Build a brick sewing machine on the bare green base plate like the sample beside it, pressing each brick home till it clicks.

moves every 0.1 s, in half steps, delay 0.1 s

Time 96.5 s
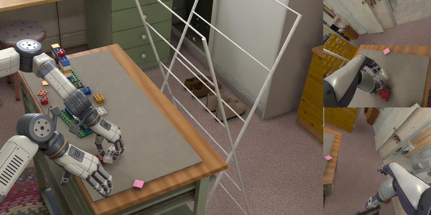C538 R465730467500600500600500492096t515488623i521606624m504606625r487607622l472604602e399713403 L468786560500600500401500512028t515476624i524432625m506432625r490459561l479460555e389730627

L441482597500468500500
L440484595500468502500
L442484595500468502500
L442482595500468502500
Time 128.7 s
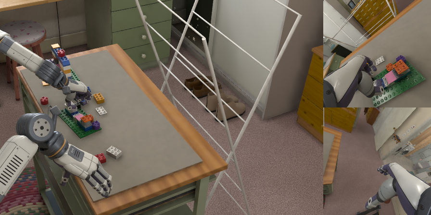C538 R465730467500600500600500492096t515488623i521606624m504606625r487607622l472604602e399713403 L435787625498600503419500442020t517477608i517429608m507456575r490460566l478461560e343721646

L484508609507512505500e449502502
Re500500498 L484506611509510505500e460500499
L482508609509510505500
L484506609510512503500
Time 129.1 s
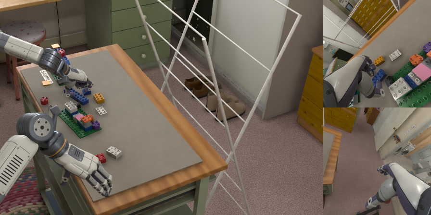C538 R465730467500600500600500492096t515488623i521606624m504606625r487607622l472604602e399713404 L431788647494599509414500448025t516481607i516425607m507456575r490460566l478461560e333722646

L484508609509512505500
L484506607510512503500
L485506603510510503500
L487514583508508503500
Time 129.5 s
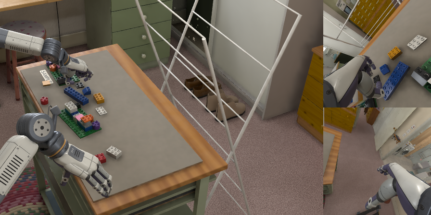C538 R465730467500600500600500492096t515488623i521606624m504606625r487607622l472604602e399713404 L427789671492598516410500456025t516481607i516425607m507456575r490460566l478461560e329720646

L490528559506506503500
L496534534504504501500
L498530514
L500520502
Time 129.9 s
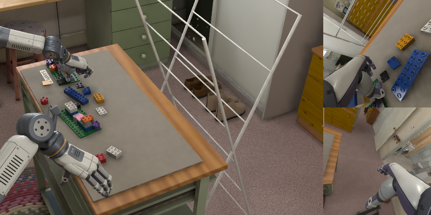C538 R465730467500600500600500492096t515488623i521606624m504606625r487607622l472604602e399713404 L426795680492598519409500459025t516481607i516425607m507456575r490460566l478461560e331720646

hold
hold
hold
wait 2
L500508502
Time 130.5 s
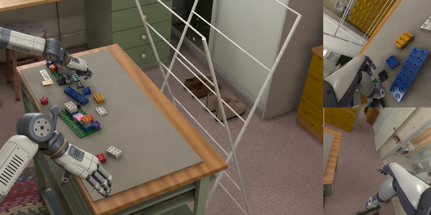C538 R465730467500600500600500492096t515488623i521606624m504606625r487607622l472604602e399713404 L426796680492598519409500459025t516481606i516425607m507456575r490460566l478461560e331720646

L500516502
L498526500
L500530500
L500526500
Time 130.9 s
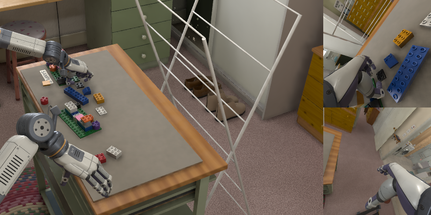C538 R465730467500600500600500492096t515488623i521606624m504606625r487607622l472604602e399713404 L426800680492598519409500459025t516481606i516425607m507456575r490460566l478461560e332720646

L500516500t500495500i500504501
L498510500
L500506500i500505500
L500504500i501505500
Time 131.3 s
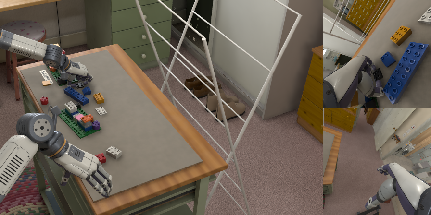C538 R465730467500600500600500492096t515488623i521606624m504606625r487607622l472604602e399713404 L426803680492598519409501459020t516477607i517428608m507456575r490460566l478461560e334720646

Li501505500
Lt501498500i501505500
Lt501497500i501505500
Lt501498500i500501500
Lt500500499i500502499m500500499r500500499l500500499
Lm500500497r500500497l501500498
Lt500499499i500503499l501500497
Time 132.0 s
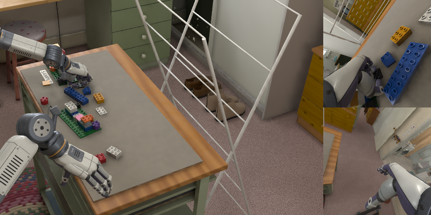C538 R465730467500600500600500492096t515488623i521606624m504606625r487607622l472604602e399713404 L426803680492598519409501459016t517475606i517432607m507456574r490460565l478461559e334721646

Lm500500497r500500497
Lm500500497l500499498
Lm500500497r500499498
Ll500499499
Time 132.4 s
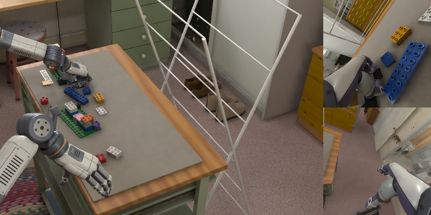C538 R465730467500600500600500492096t515488623i521606624m504606625r487607622l472604602e399713404 L426803680492598519409501459016t517475606i517432607m507456570r490460562l479461556e334721646

hold
L500496500
L500484500
L503464490e486504500
L506446470500498500500e480504499
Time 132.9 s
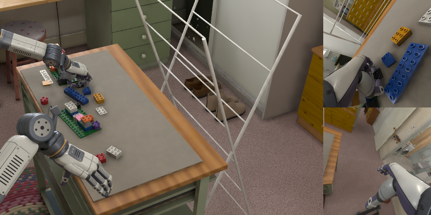C538 R465730467500600500600500492096t515488623i521606624m504606625r487607622l472604602e399713404 L426801680492598519409500459016t517475606i517432607m507456569r490459561l479460555e334720646

L514446441500494500500e488502500
L519460414500492500500e504500501
L525476398500490500500e516502498
L525482394500490502500e528502500
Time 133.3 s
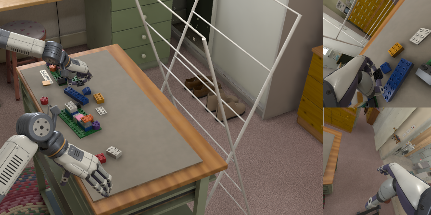C538 R465730467500600500600500492096t515488623i521606624m504606625r487607622l472604602e399713404 L429792667491598519411500455016t517475606i517432607m507456569r490459561l479460555e331721646

L525482394500490502500e538502501
L525480394500490500500e547502498
L526482392500488500500e555504499
L526482392500488500500
